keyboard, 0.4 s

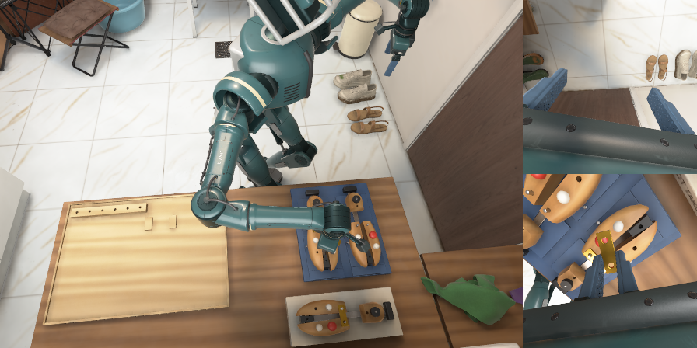R 213 868 245, 13 99 7, -38 12 -92, 17. L 478 775 879, -1 100 0, 20 0 98, 110. Base. Camera 1756, 1 89 46, 100 -2 0

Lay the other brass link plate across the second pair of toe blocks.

R> d96 f10 w48 k6 q22 l5 x17
